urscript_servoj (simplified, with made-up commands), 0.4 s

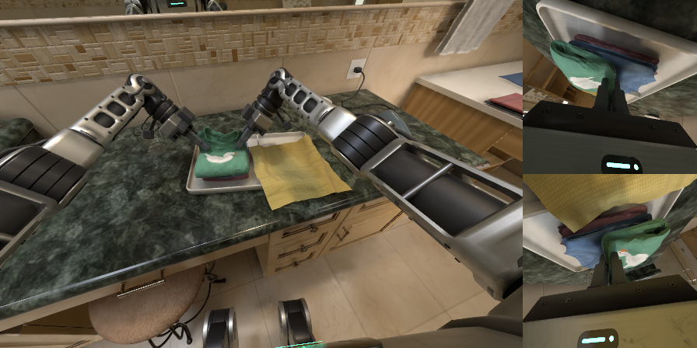R joints 72 -1 -46 28 -96 90 109, 573 15 79, -19 63 -75, -98 -10 16, 8. L joints 69 18 -50 40 -86 95 106, 572 116 80, -17 -64 -75, 98 -8 -16, 7. Torso joints 316. Base. Head -6 48. Camera 118 -8 433, 67 -7 -74, -10 -99 0
right: servoj([1.2611, -0.0110, -0.8014, 0.4934, -1.6741, 1.5625, 1.8977])
right: rq_move(237)
left: servoj([1.2112, 0.3155, -0.8686, 0.7016, -1.5085, 1.6506, 1.8468])
left: rq_move(239)
set_torso([0.316])
set_base([0.000, 0.000, 0.0000])
set_head([-0.1038, 0.8362])

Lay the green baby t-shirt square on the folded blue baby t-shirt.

right: servoj([1.2631, -0.0047, -0.7988, 0.4930, -1.6740, 1.5522, 1.8802])
right: rq_move(238)
left: servoj([1.2169, 0.3073, -0.8695, 0.6905, -1.5134, 1.6358, 1.8322])
left: rq_move(241)
set_base([0.000, 0.000, 0.0004])
